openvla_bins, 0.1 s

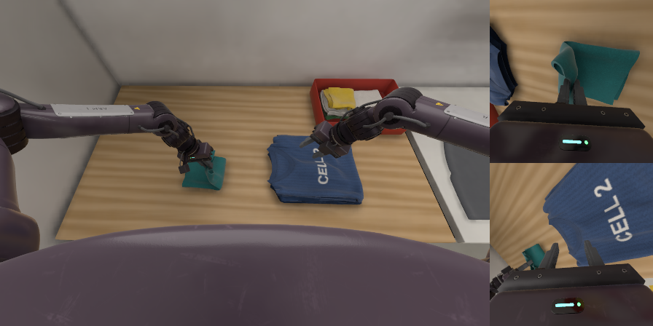R 223 -46 664, -35 24 90, 79 60 15, 50. L -141 9 746, 31 46 83, -95 9 30, 7. Base. Head 0 62. Camera 746, 0 -47 -88

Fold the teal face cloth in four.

128 128 128 128 128 128 116 122 128 131 128 132 126 12 128 128 128 128 128
